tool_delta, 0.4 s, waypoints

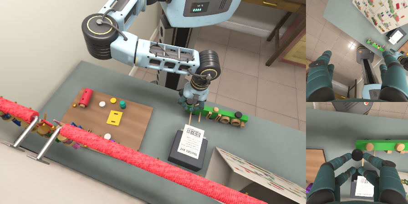R 161 576 329, -2 100 -1, 97 2 -25, 23, tips 18 -18 131, 19 20 131, -19 9 128, -19 -10 128. L 523 202 285, 0 100 0, -97 0 -24, 112, tips 19 66 131, 19 -66 131, -19 -66 131, -19 66 131. Base. Camera 1463, 2 86 51, 100 -3 0

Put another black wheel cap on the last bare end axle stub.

R512534506498500501485t500505499i500492498m500500500r500500500 L499500500 B500500500
